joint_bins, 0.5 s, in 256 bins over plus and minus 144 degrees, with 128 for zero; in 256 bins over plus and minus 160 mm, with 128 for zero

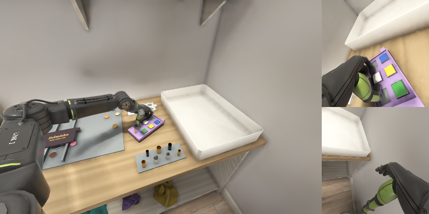R joints 88 82 -60 134 -100 87 -130, 379 -303 242, 0 0 -100, 100 0 0, 96, tips 15 -12 123, 21 106 124, 4 106 125, -13 107 122, -28 104 102. L joints 79 61 -93 89 76 -42 14, 561 322 26, -1 1 -100, -94 33 1, 22, tips 16 -21 107, 17 -73 108, 7 -43 74, -10 -40 66, -21 -39 59. Torso joints 344. Base. Camera 102 34 546, 73 31 -61, 39 -92 0

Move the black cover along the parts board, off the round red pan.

128 128 128 128 128 128 128 255 128 128 128 128 128 128 128 128 128 128 128 128 128 128 128 129 129 129 129 129 126 128 58 128 128 128 128 128 128 128 128 128 128 128 128 128 128 128 128 128 128 128
